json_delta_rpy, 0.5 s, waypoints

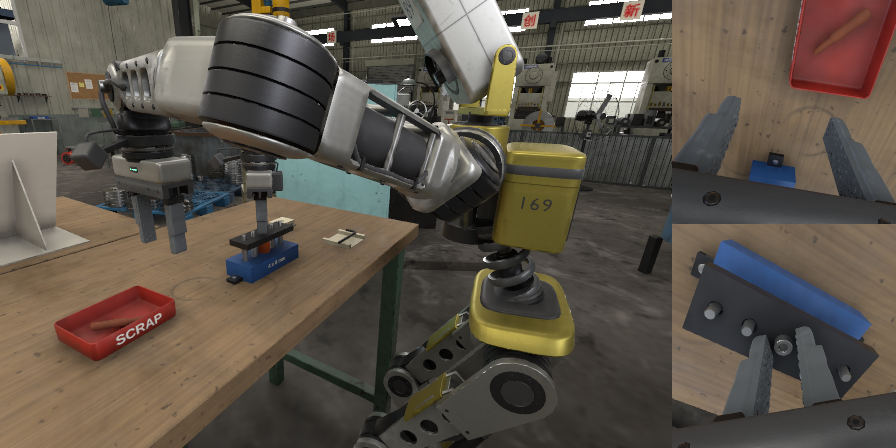R 426 151 942, 0 0 -100, 57 -82 0, 20. L 433 382 991, 0 0 -100, 99 -12 0, 64. Base. Camera 4 704 1181, 39 -86 -32, -91 -42 2

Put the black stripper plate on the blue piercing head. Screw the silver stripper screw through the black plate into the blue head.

{"right": {"position": {"x": -0.2, "y": 0.4, "z": -0.9}, "rotation": {"roll": -0.3, "pitch": 0.0, "yaw": 23.7}}, "left": {"position": {"x": 0.2, "y": -0.5, "z": 0.0}, "grip": 0.59}, "base": {"forward": -0.2, "left": -0.1, "turn_left": 0.0}}
